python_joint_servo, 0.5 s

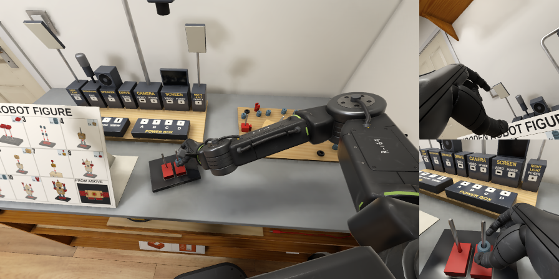R joints 85 37 -108 126 22 -59 136, 464 12 900, 9 62 -78, 99 -16 -1, 19, tips 12 17 105, 13 61 105, 6 36 62, -8 34 55, -18 33 50. L joints 141 110 -115 137 47 -39 55, 460 362 1176, 78 -19 -60, -62 -13 -77, 36, tips 13 -6 104, 13 -73 105, 5 -37 62, -8 -34 55, -18 -33 50. Torso joints 680. Base. Head -12 48. Camera 130 -16 1349, 65 -14 -74, -21 -98 0
right.servo_j([1.489, 0.648, -1.880, 2.208, 0.377, -1.028, 2.376])
right.gripper.move(0.019)
right.move_thumb(0.012, 0.017, 0.105)
right.move_index(0.013, 0.061, 0.105)
right.move_middle(0.006, 0.036, 0.062)
right.move_ring(-0.008, 0.034, 0.055)
right.move_little(-0.018, 0.033, 0.050)
left.servo_j([2.453, 1.922, -2.014, 2.393, 0.828, -0.676, 0.955])
left.gripper.move(0.036)
left.move_thumb(0.013, -0.006, 0.104)
left.move_index(0.013, -0.073, 0.105)
left.move_middle(0.005, -0.037, 0.062)
left.move_ring(-0.008, -0.034, 0.055)
left.move_little(-0.018, -0.033, 0.050)
torso.move(0.680)
base.move(0.000, 0.000, 0.000)
head.move(-0.217, 0.837)

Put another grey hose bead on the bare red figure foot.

right.servo_j([1.712, 0.887, -1.869, 2.360, 0.650, -1.031, 2.221])
right.move_middle(0.006, 0.037, 0.062)
left.servo_j([2.453, 1.921, -2.014, 2.395, 0.825, -0.677, 0.958])
left.gripper.move(0.037)
left.move_index(0.013, -0.072, 0.105)
left.move_middle(0.005, -0.037, 0.063)
left.move_ring(-0.008, -0.034, 0.054)
base.move(0.000, 0.000, -0.001)
